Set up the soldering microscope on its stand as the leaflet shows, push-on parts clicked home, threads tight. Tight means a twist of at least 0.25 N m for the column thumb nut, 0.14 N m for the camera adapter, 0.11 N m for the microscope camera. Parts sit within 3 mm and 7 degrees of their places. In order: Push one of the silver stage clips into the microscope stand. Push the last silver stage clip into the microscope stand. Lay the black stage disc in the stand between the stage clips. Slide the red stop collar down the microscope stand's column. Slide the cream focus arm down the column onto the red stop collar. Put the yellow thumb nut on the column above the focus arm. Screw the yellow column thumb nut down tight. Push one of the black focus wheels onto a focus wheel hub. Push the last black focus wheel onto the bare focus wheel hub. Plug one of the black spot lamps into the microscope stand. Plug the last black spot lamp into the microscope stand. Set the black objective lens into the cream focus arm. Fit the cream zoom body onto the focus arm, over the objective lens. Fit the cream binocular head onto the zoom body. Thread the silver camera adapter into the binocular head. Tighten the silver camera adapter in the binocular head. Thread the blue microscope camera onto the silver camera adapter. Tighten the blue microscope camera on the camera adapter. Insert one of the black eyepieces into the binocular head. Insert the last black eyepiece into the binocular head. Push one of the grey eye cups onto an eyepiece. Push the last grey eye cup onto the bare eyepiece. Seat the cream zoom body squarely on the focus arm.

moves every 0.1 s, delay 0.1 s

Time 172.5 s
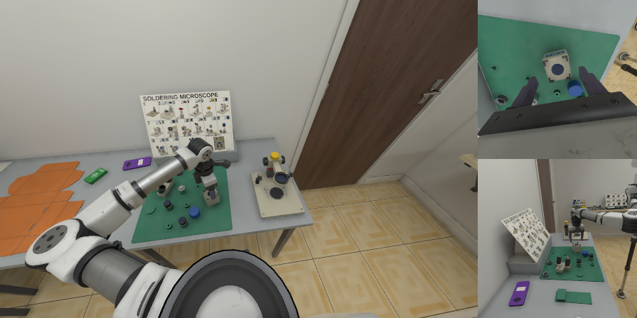C546 R469644347500600501547501412080e413588275

hold
hold
hold
R501509500
R501518500
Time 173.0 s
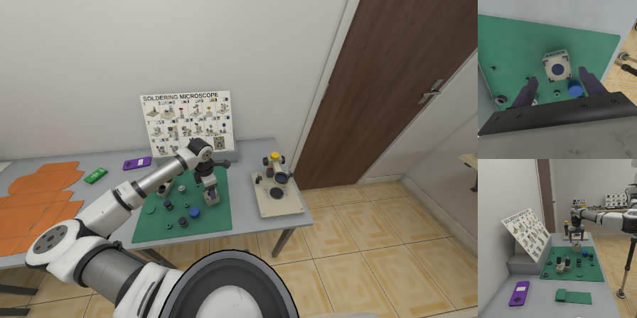C546 R469644347500600501547501412080e413588275

R501520500
R500518500
R500517499
R500515500e502511499
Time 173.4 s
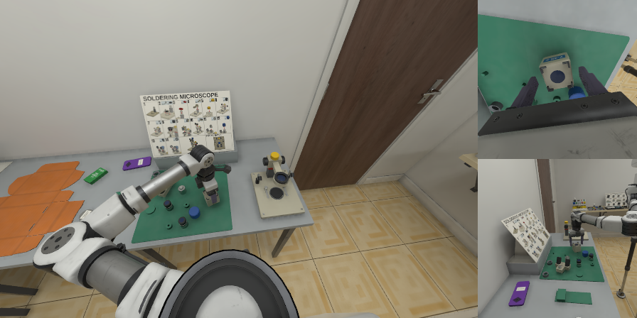C546 R469652347500600501547501412080e414592275

R500509500
hold
hold
R500500500500500499460
R500500500500500499460
